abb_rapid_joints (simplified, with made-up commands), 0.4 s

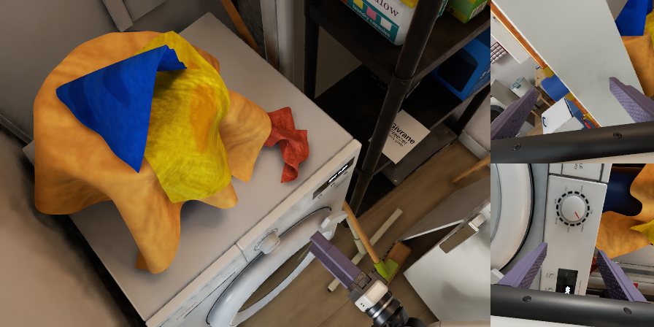R joints -22 38 -45 105 -105 -52 -145, 388 -194 787, 100 9 0, 0 -1 100, 87. L joints 12 66 63 144 -90 91 3, 363 346 1276, 95 -18 -24, -27 -86 -43, 128. Torso joints 357. Camera 239 -13 1756, 38 -17 -91, -60 -79 -11
T_ROB_R: MoveAbsJ [-21.7,37.7,-45.4,104.9,-104.6,-52.2,-144.6], v10, fine, tool0;
T_ROB_R: g_MoveTo 87.0;
T_ROB_L: MoveAbsJ [12.0,65.8,62.6,143.7,-90.1,91.2,3.4], v10, fine, tool0;
T_ROB_L: g_MoveTo 128.0;
Set_torso [357.5];

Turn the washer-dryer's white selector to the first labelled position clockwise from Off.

T_ROB_R: MoveAbsJ [-21.5,37.6,-45.5,104.5,-104.8,-52.3,-144.3], v10, fine, tool0;
